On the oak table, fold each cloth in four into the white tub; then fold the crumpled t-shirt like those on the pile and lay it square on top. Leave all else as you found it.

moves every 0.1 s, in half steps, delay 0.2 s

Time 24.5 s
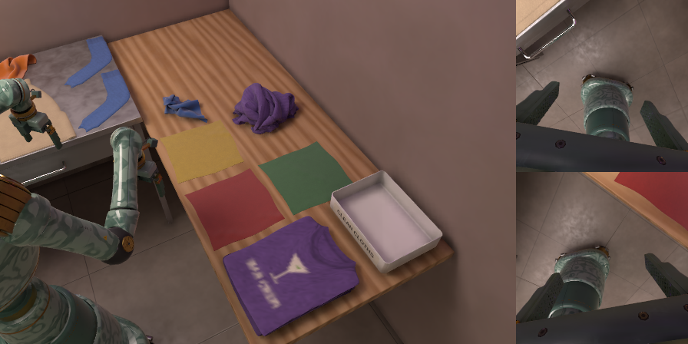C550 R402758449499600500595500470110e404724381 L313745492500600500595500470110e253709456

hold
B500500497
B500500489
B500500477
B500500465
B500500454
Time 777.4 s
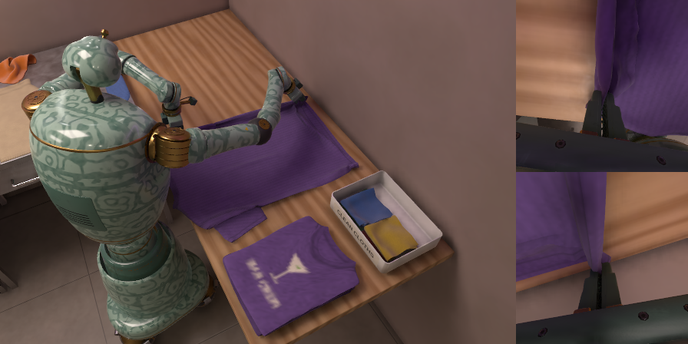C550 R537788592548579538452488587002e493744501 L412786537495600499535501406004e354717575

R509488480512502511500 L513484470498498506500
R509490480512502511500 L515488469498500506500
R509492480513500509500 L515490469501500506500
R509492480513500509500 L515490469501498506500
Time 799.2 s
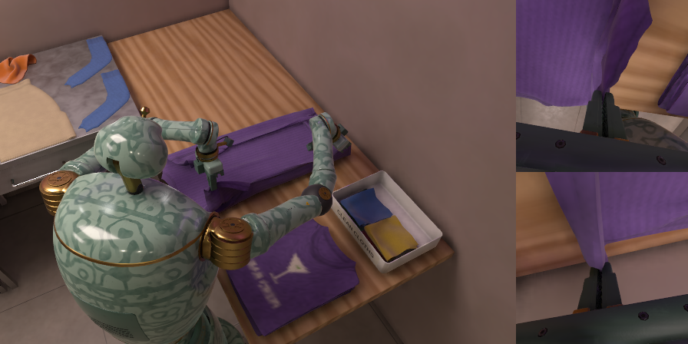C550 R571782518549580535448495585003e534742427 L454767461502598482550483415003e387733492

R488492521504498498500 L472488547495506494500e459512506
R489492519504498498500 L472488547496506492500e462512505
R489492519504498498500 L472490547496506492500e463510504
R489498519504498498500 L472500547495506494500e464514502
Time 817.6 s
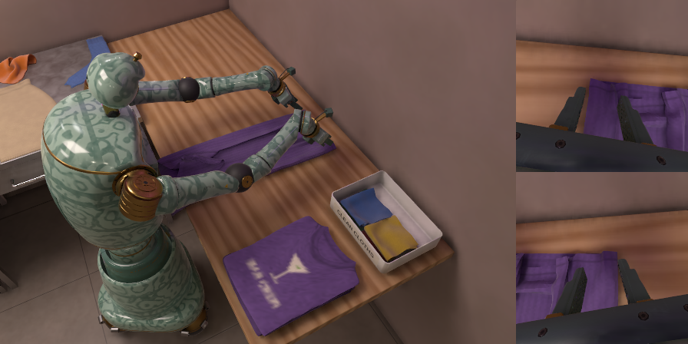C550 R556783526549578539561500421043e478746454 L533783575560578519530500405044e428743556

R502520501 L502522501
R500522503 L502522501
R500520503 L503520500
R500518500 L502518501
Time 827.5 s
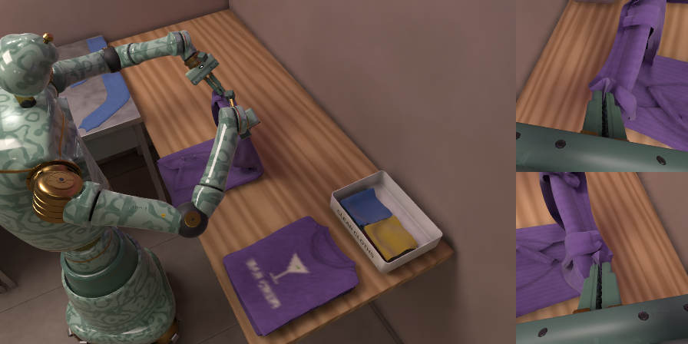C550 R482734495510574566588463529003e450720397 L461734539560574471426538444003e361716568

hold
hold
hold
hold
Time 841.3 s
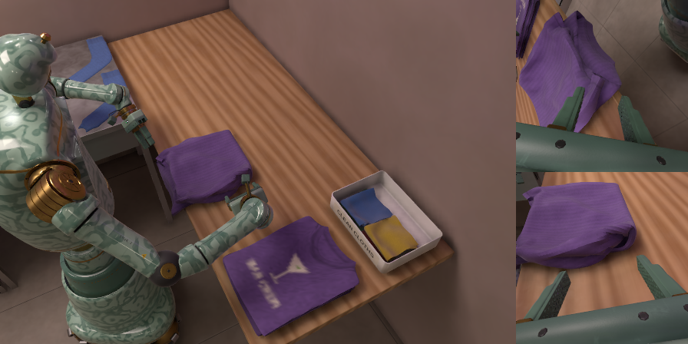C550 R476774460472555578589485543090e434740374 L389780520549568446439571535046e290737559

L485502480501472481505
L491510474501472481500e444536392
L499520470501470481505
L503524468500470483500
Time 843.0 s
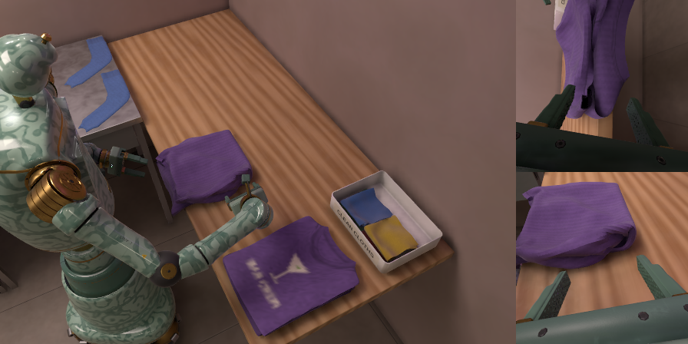C550 R476774460472556578589485543090e434740373 L386791501593538496462593502070e268747497

R418492474501506467500e431514410
R418490474501504467493e431508420
R418492477501504467500
R420492478501504467496
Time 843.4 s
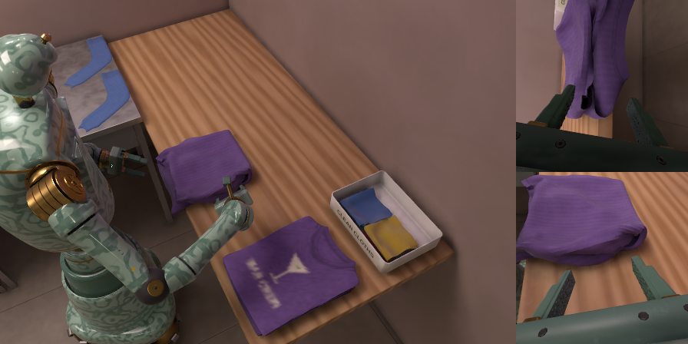C550 R465773456484559579587471540077e425742361 L386791501593538496462593502070e267747497

R425498484501504467500
R434506493501504467496
R438510498501506467500
R439510496501506467497e414528486
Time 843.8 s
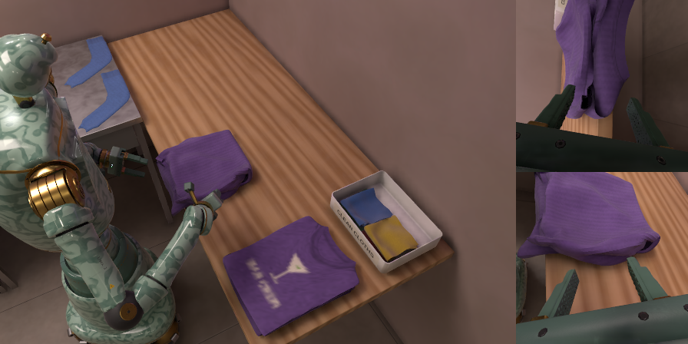C550 R449772451502561579579450536066e411741346 L386791501593538496462593502070e267747497

R437510495500506466500e400532493
R437510495499506467496e391530499
R437510495499506467500e382522505
R442512496501506467500e378514510 L502500501500500500495
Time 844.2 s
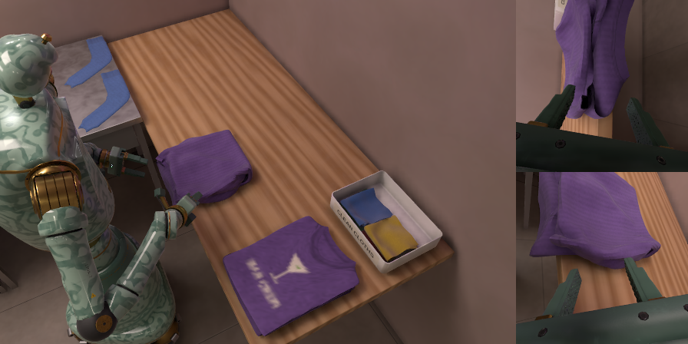C550 R436773451520557580566432533059e393746342 L386791501592538496462593502070e267747497

R455520505501506467500e385514522 L504496508500498497500
R468532514500506466497e400514535 L509494516500494497495
R475538519500506466500e411512540 L512494521500494497500
R473538518501504467500e417506542 L512494521500494497495
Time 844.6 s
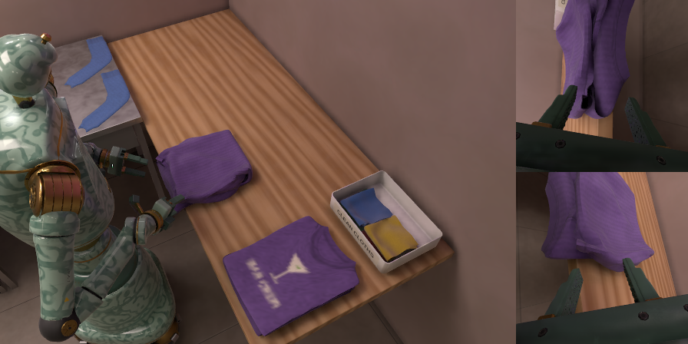C550 R424776450537550578549418530055e369750345 L386791502593537497463593501065e268747497

R473536518501504467500e420504544 L512494521501494496500
R475532519500506468497e432502545 L512494518501494496496
R489524519499504480500e462506537 L516496516
R503512519e493512524 L519496511500498500497
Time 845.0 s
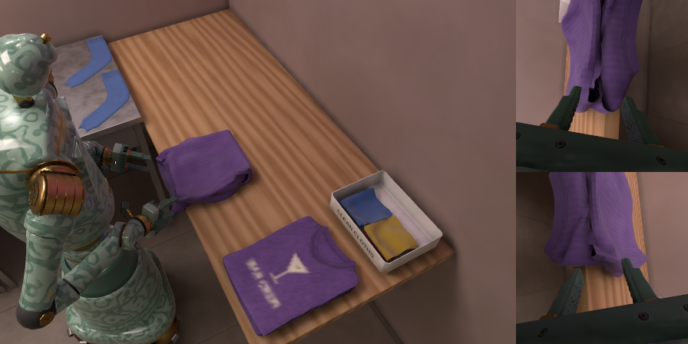C550 R419784454551539577528408528052e351752353 L389789506594535501465594499055e270748497

R513508516 L521496505
R511508515 L519496504
R508502510 L512496504
hold
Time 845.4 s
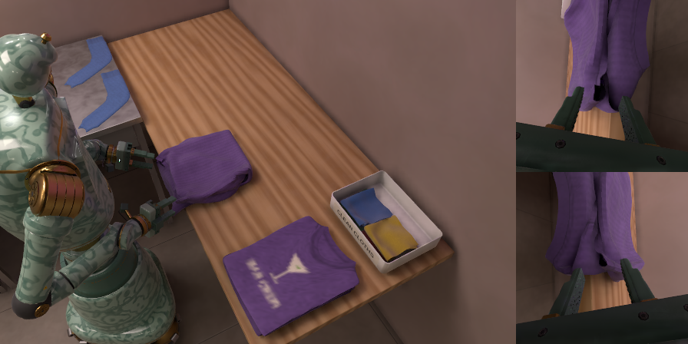C550 R419788458555534576520406528049e347754359 L393789509594534503466594499048e273751495

R500500500
R500500500
hold
hold
hold
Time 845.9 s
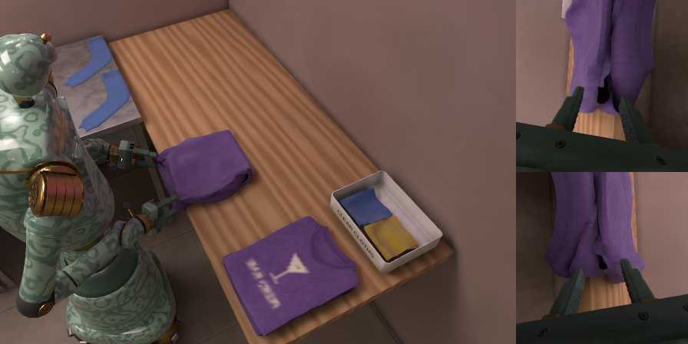C550 R420788459555534576520406528049e348755361 L394788509594534503466594499048e274752494

R502500501
hold
R499500502
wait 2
R508500506500500500496 L508500503500500500497
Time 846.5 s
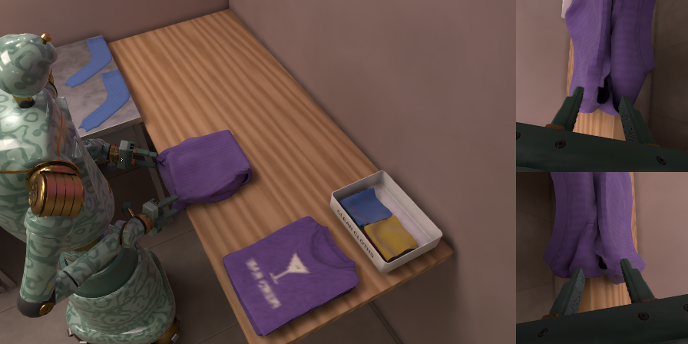C550 R420788460555534576520406528049e348755361 L394788509594534503466594499048e274752494

R516500511500500500493 L518500505500500500494
R519500515 L523500506
R519500515500500500495 L523500506500500500495
R515498513 L518498505
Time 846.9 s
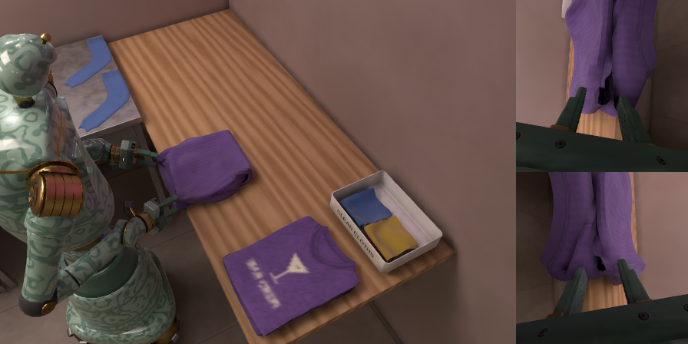C550 R421788461555534576520406528042e349756362 L396788510594534503466594499042e276753494

R512498511500500500494 L517498504500500500495e516510487
R511498508 L515498503e516508487
R510498507500500500490 L514498505500500500484e515508493
R510500507500500500490 L511500505e513508499
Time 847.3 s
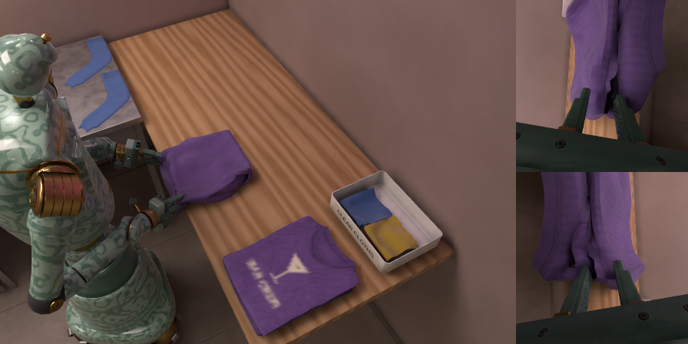C550 R424788464555534576520406527031e352759364 L400788511594534503466594499032e280756493

R508504506500500500490 L509504504500500500492e510506502
R505508503500500500490 L505508503500500500492e504504505
R501510498500500500494 L499512502500500500495e500500507
R500508497500500500494 Le497500505
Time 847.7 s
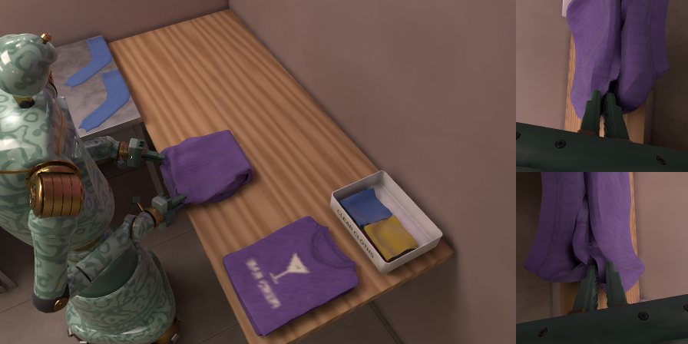C550 R426788465555534576520406527011e354760366 L403789512594534503466594499007e283758492

R498500499 L498500499
hold
R500498500
R500500500500500500490
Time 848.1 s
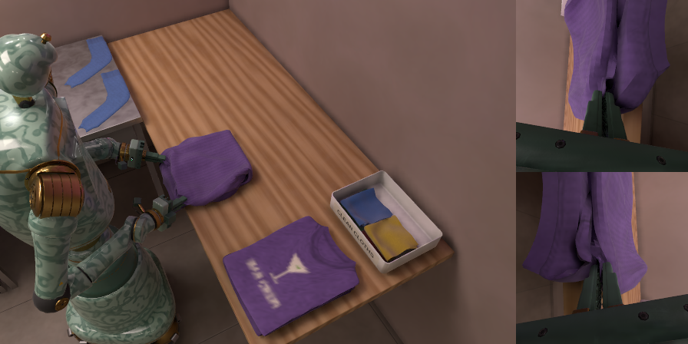C550 R427790465555534576520406527004e355760366 L403790512594534503466594499003e283758493

hold
hold
R493496495498500503500 L492494497498500503500
R486490492495500507500 L486488492497500508500
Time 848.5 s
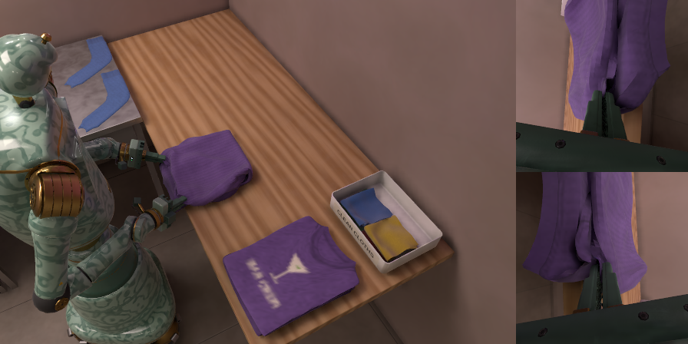C550 R427790465555534576520406527004e355760366 L403790512594534503466594499003e283758493

R492484494492500514500 L491482496492500514500
R503478500489502519500 L502476501489500519500
R509476501490500522500 L508476506490500522500
R508474503488500524500 L508474506488500524500
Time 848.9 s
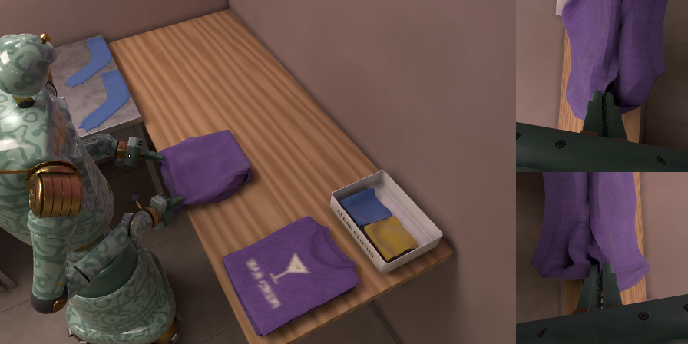C550 R425787464553541575527409531004e354760365 L401787511591541501459591495003e283757488

R508474503488500524500 L507474505488500524500
R509472504487500522500 L507474505488500524500e546524511
R519470508486500524500 L518472510488502524500e558532536
R528466512487500525500 L529466515487502525500e582538547
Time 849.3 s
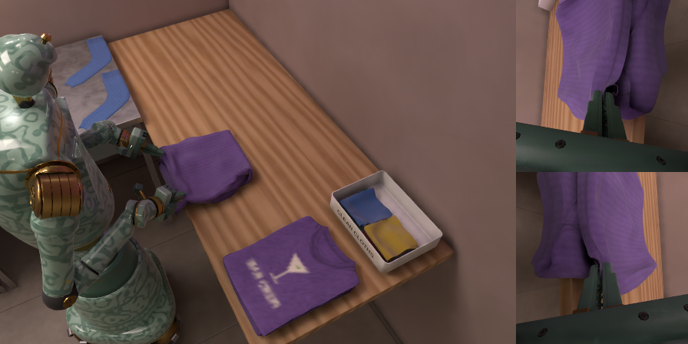C550 R427782465545555570542417538004e359762368 L402782512583555497445582488003e291760483

R536462515486500527500 L533464516486502527500e593538565
R536462515486500527500 L532464517486500527500e603532570
R533462516484500526500 L532464517486500527500e612520556
R533462516484500526500 L532462517486502527500e623508544
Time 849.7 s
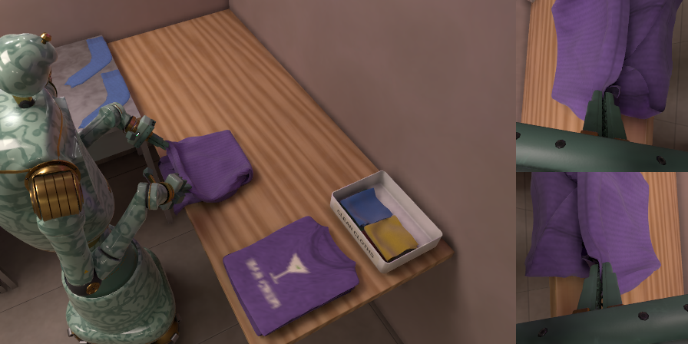C550 R433775467533569565555430546004e370768380 L408775515572569491431570480003e306767492

R534462514484500526500 L532462517486502527500
R534462514487500525500 L533460519489500526500
R536460515490500518500 L536460518492500519500e588484569
R539458518493500510500 L538460519495500511500e558478599
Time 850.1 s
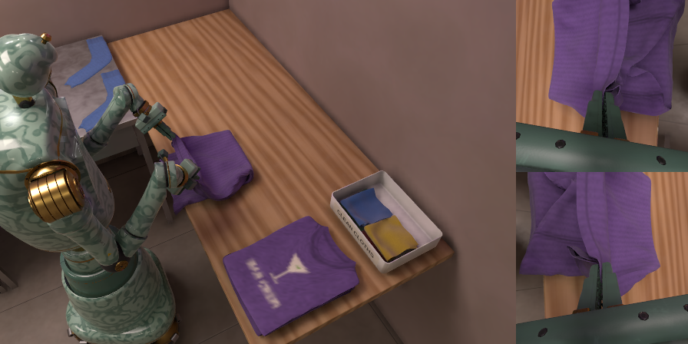C550 R440767471520580557567446552004e387769399 L415767519559579484420554474003e330769502

R541458519495500507500e585470518 L537460521496502509500e541470616
R541458519495500507500e600462490 L537460521495502507500e536460616
R540460516497500508500e600456482 L538460519495500507500e534452609
R540458516497500508500e594450485 L538460519495500507500e538450588
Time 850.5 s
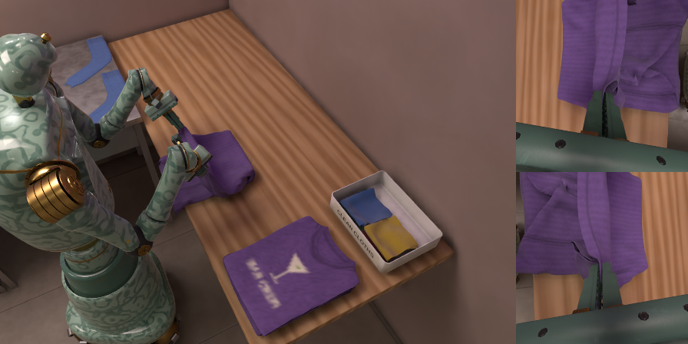C550 R448759475513584553570454554004e403764408 L423759523551584481415545473003e345765520

R539458518497500508500e585446491 L537460521495500507500e542448569
R540458516497500508500 L538460519495500507500e540444562
R540458516498500506500 L538458519495500507500e539444552
R541458519498500506500 L539458520497500505500
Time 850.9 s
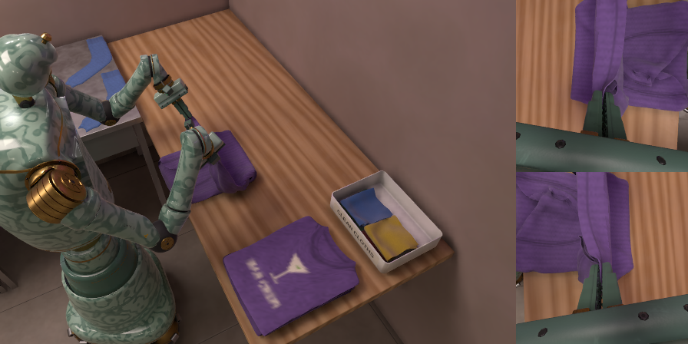C550 R457750478509586551573460556004e423754406 L432750527547586478413540472003e353754539

R539460520 L539460520
R541462519 L539462520
R541464519501500498500 L539464520
R541462519 L539464520e541470494
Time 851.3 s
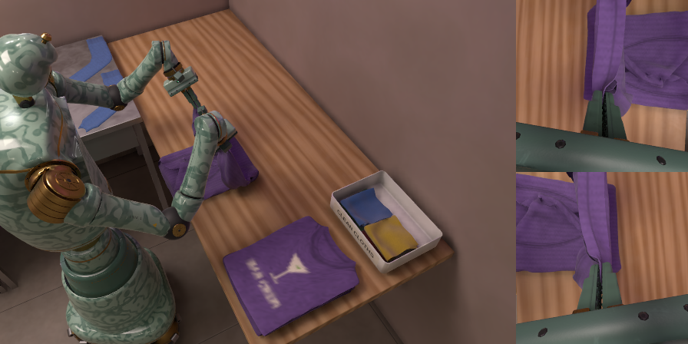C550 R465743482505587550574463556004e433743410 L439743531544587477412537471003e362743548

R541464519502502497500 L542462520502500497500e540470492
R541464519 L542462520e537466492
R541462519 L541462521502498497500
R541462519500500497500e513460534 L539464520
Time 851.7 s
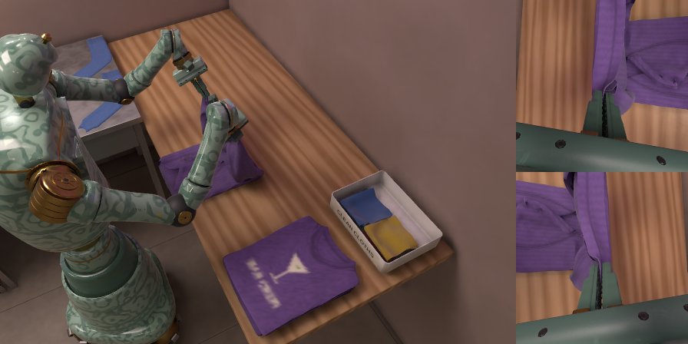C550 R475735487506586550574462556004e438736415 L449734536545586477412538471003e370736547

R542462520501500496500 L541462521
R538466519 L538466519502500497500
R524478512 L524476512
hold
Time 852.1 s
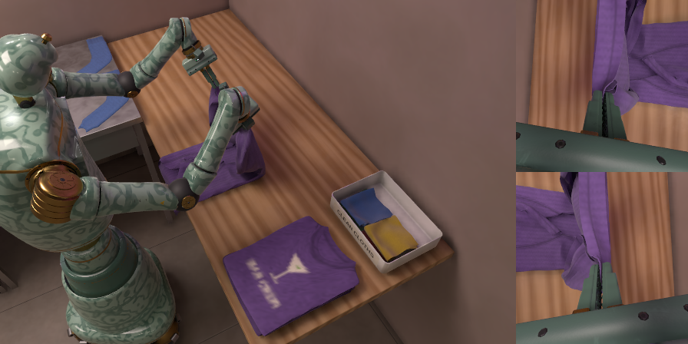C550 R483728491507586550573461556004e441727422 L457728540545586477412538471003e378727546

hold
R498498499
hold
hold
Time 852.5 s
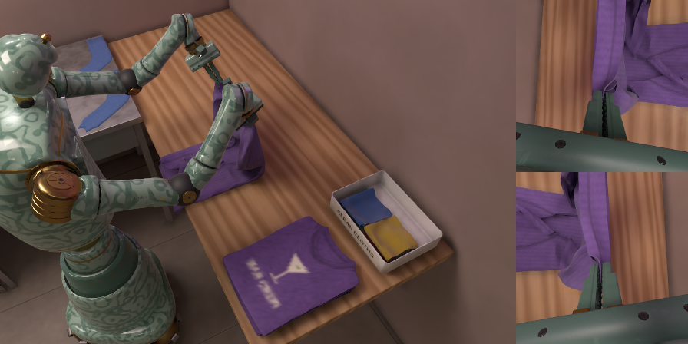C550 R486725492508586551573460556004e442724424 L460725542547586478413540472003e380724546

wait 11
R498506499503498510500 L500506500489502502500
R500514497507494517500 L497516500481504503500
R500520497509494521500 L497520500477506506500
R498520496508494523500 L496518502478506507500
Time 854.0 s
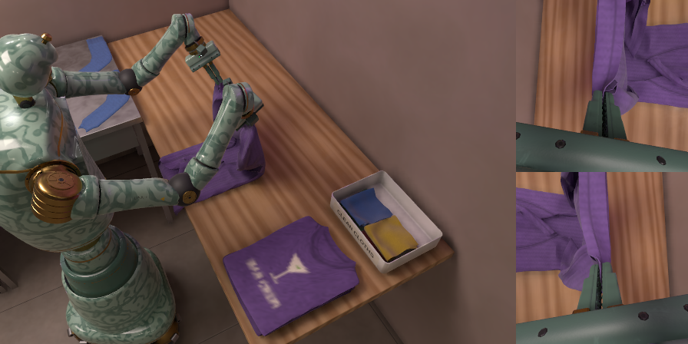C550 R486726492506586551574461556004e442723424 L460726542546585476413539471003e380724546

R498518496508494523500 L496516502478508507500
R498518496508494523500 L494518501477506506500
R493518495506494519500 L494520498479504505500
R490520493506496516500 L489522495482502505500
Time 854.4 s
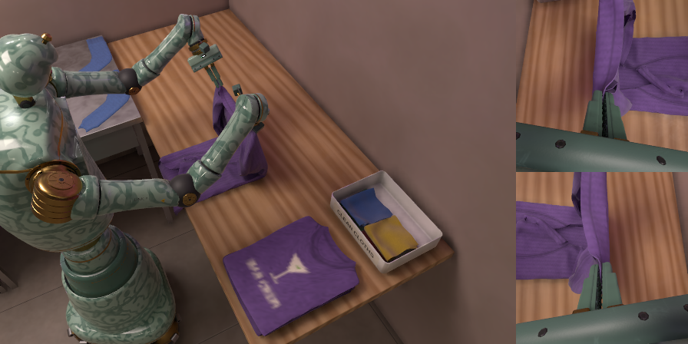C550 R486730491490582557577470557004e443723423 L460730542541582460410530469003e380724546

R489522492506498516500 L487522494485502504500
R487524494506498516500 L486522495485504504500e495514494
R487522494506496516500 L486522495485504504500
R489522492504496515500 L486522495485504504500
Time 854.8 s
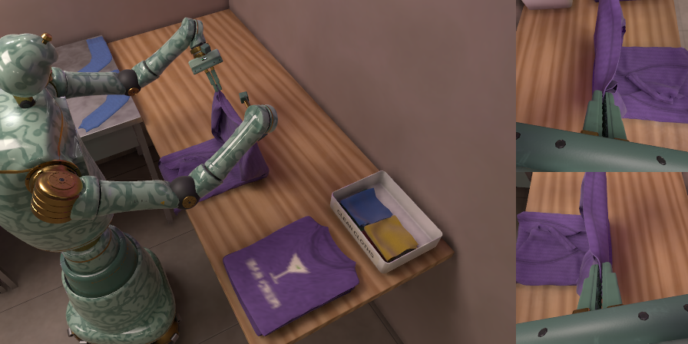C550 R484734491479577560578476558004e443725422 L458734542538577449408523468003e378726547

R484522491502498511500 L485524494488502504500
R481522492503500507500 L481522492492500504500
R480522491501500506500 L480522491495500504500
R481524489501500506500e485526494 L479522488496502502500
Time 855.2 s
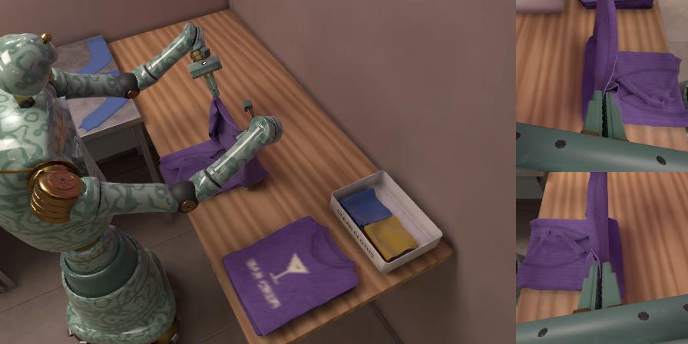C550 R482740489469572562579484559004e442728420 L455740540534572439407517468003e377729546

R481524489501498506500 L481524489496502502500
R481520492501498506500 L481520492496500502500
R487512494 L486514495
hold
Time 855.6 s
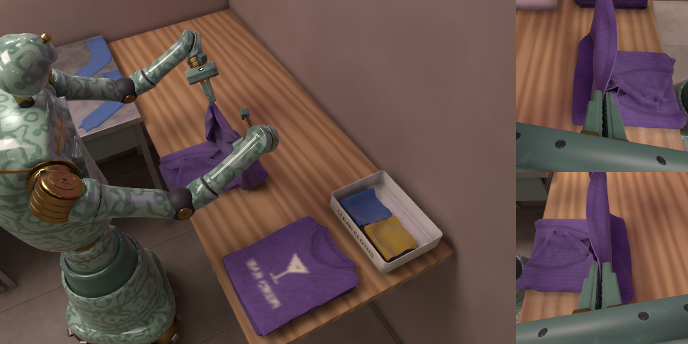C550 R478745487466570563580486559004e439733419 L451745538532570437406514468003e373734546

R498500499
hold
hold
hold
hold
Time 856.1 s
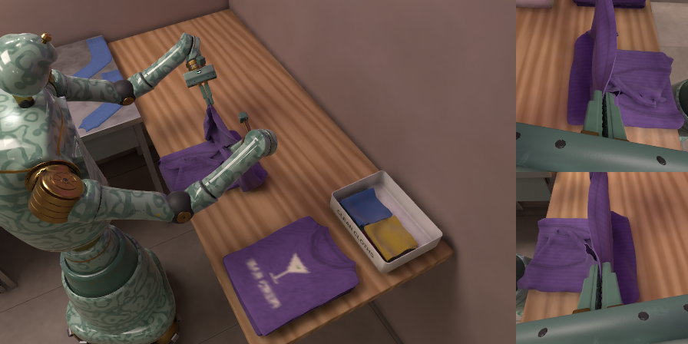C550 R476746486465569563580487559004e438735418 L450746538532570436406513468003e371736546

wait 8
R487508494 L487508494
R476516488 L475516487
R469522485 L470520484
R469522485 L471520485
R471522485 L470522487
